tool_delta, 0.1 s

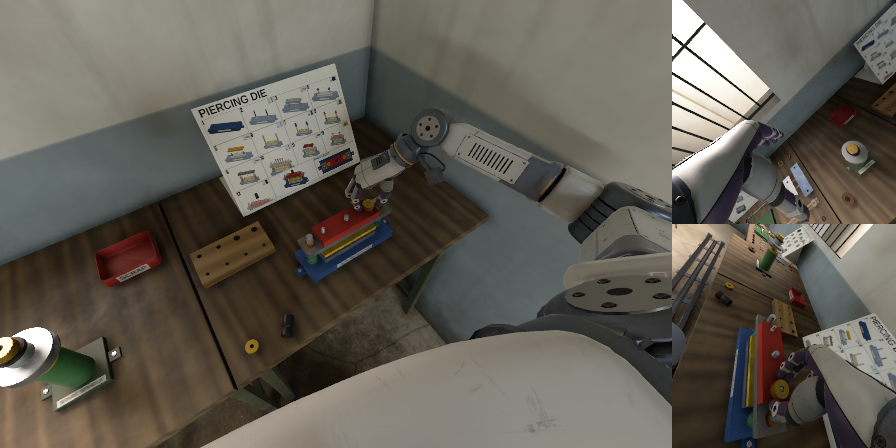R 78 527 455, -2 100 2, -100 -2 -9, 32, tips 15 23 125, 24 70 126, 7 70 125, -10 40 66, -21 39 60. L -595 134 -3, 0 100 0, 41 0 -91, 96, tips 15 12 123, 21 -106 124, 4 -106 125, -13 -107 122, -28 -104 102. Base. Head -24 53. Camera 1514, 0 80 60, 100 0 0

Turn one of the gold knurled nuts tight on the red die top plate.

R500500500500500501494t500504500i500495500m500497500r500500499l500500500 L500500500 B500500500
